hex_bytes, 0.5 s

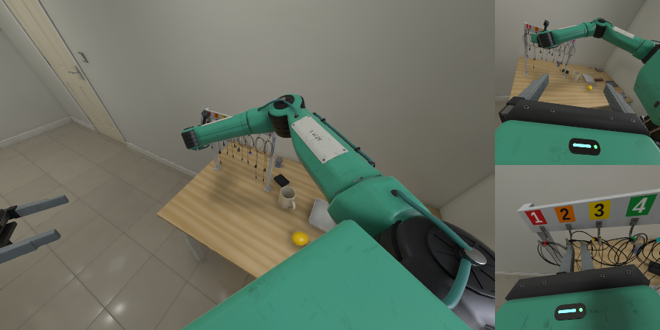R -150 443 720, 30 35 89, 95 1 -32, 13. L -401 317 174, 79 15 59, 61 -18 -77, 110. Base. Head -29 44. Camera 783, 0 69 72, 100 0 0

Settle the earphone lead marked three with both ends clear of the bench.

807800810800800800E1B800800800800800800000800800800800800
